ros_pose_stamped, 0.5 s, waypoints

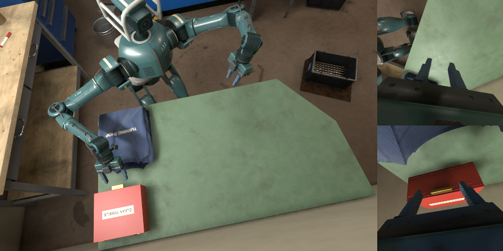R 459 -527 900, 53 -30 -79, 50 87 0, 88. L 483 198 1064, -5 -27 -96, 99 -17 -1, 40. Base. Camera 824 -266 1843, -34 18 -92, 63 77 -8
right_pose: {position: {x: 0.4594, y: -0.5272, z: 0.9000}, orientation: {x: 0.242, y: 0.914, z: -0.083, w: 0.315}}
right_gripper: {position: 0.0880}
left_pose: {position: {x: 0.4832, y: 0.1976, z: 1.0639}, orientation: {x: 0.757, y: 0.639, z: -0.106, w: 0.086}}
left_gripper: {position: 0.0399}
base: {forward: 0.0000, left: 0.0000, turn_left: 0.000}

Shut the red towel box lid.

right_pose: {position: {x: 0.4469, y: -0.5189, z: 0.9098}, orientation: {x: 0.243, y: 0.919, z: -0.080, w: 0.301}}
right_gripper: {position: 0.0910}
left_pose: {position: {x: 0.4833, y: 0.1977, z: 1.0638}, orientation: {x: 0.757, y: 0.639, z: -0.106, w: 0.086}}
base: {forward: 0.0000, left: 0.0002, turn_left: 0.000}
